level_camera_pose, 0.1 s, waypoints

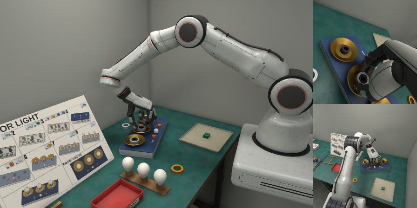R -81 531 1033, 0 100 -1, 94 1 33, 33, tips 22 38 176, 33 91 177, 9 93 177, -14 58 84, -30 58 75. Base. Camera 594, 0 37 93, 100 1 0
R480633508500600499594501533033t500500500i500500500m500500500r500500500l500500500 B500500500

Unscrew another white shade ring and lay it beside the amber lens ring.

R479633508500600500541500591018t501517496i499492498m500492498r500502496l500501497
